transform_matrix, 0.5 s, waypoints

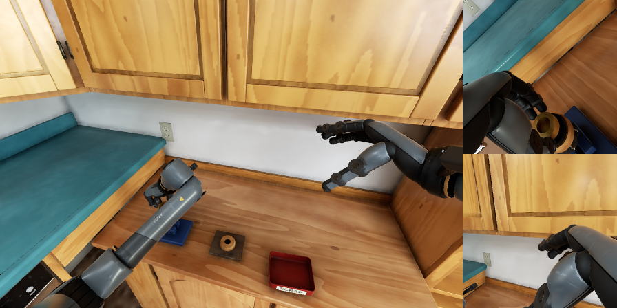R 478 -46 514, 19 75 -64, 92 9 38, 96, tips 17 -13 122, 29 106 123, 6 107 125, -18 107 121. L 539 421 161, 1 0 -100, -7 -100 0, 37, tips 16 -20 124, 26 -74 125, 6 -73 124, -13 -41 57. Base. Camera 134 28 721, 79 26 -55, 31 -95 0
right matrix: -0.343 0.919 0.193 0.478 0.660 0.090 0.746 -0.046 0.669 0.383 -0.637 0.514; gripper: 0.096; thumb: 0.017 -0.013 0.122; index: 0.029 0.106 0.123; middle: 0.006 0.107 0.125; ring: -0.018 0.107 0.121
left matrix: 0.998 -0.070 0.008 0.539 -0.070 -0.998 0.003 0.421 0.008 -0.004 -1.000 0.161; gripper: 0.037; thumb: 0.016 -0.020 0.124; index: 0.026 -0.074 0.125; middle: 0.006 -0.073 0.124; ring: -0.013 -0.041 0.057
base: 0.000 0.000 0.000

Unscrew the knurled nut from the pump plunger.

right matrix: -0.343 0.919 0.192 0.479 0.659 0.090 0.746 -0.046 0.669 0.383 -0.637 0.514
left matrix: 0.737 -0.676 -0.001 0.540 -0.676 -0.737 0.002 0.422 -0.003 -0.001 -1.000 0.160; gripper: 0.038; index: 0.026 -0.075 0.125; middle: 0.006 -0.074 0.125; ring: -0.013 -0.040 0.065
